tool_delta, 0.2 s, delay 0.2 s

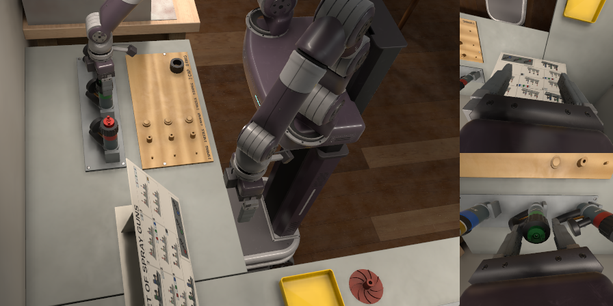R -217 1158 1000, 0 100 0, 41 0 -91, 62. L 165 958 527, 0 100 0, 23 0 -97, 94. Base. Camera 1315, 12 82 56, 99 -15 0

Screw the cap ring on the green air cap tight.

R500501500500500401500 L500500500 B500500500
